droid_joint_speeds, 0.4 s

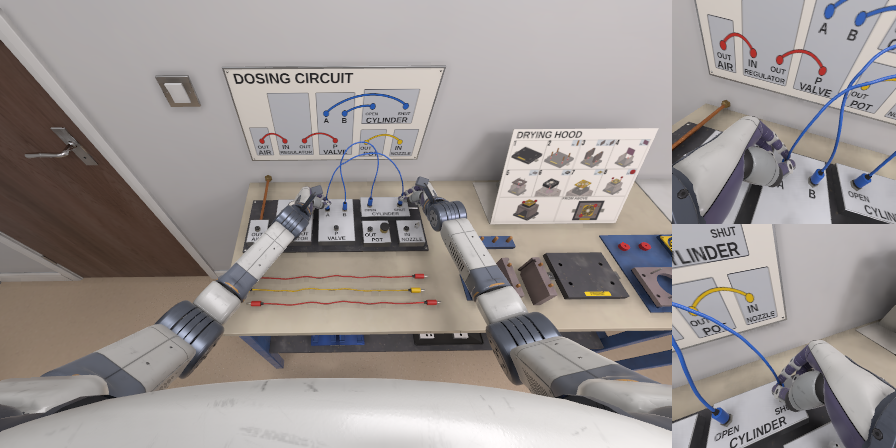R joints 23 17 -18 64 19 -27 61, 700 -218 82, 42 56 -72, 82 -58 3, 0, tips 18 37 124, 17 55 126, 7 44 73, -10 40 64, -21 39 58. L joints 26 7 -37 64 -6 -28 92, 679 32 83, 38 -63 -67, -87 -50 -2, 0, tips 18 -39 124, 17 -56 125, 6 -44 70, -10 -40 62, -21 -40 55. Torso joints 894. Base. Head 0 55. Camera 116 0 755, 58 0 -82, 0 -100 0

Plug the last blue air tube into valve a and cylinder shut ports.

[-0.03, 0.01, 0.00, 0.02, 0.00, 0.01, 0.00, 1.00, 0.002, -0.002, 0.002, -0.002, 0.002, 0.002, 0.000, 0.000, -0.006, 0.000, 0.002, -0.004, -0.001, 0.003, -0.001, 0.00, -0.03, 0.01, -0.04, -0.03, 0.03, 0.00, 1.00, -0.001, -0.005, 0.000, -0.002, 0.003, -0.001, 0.000, 0.000, -0.007, 0.000, -0.003, -0.009, -0.002, -0.003, -0.007, -0.001, 0.000, 0.000, 0.000, 0.00, 0.00]
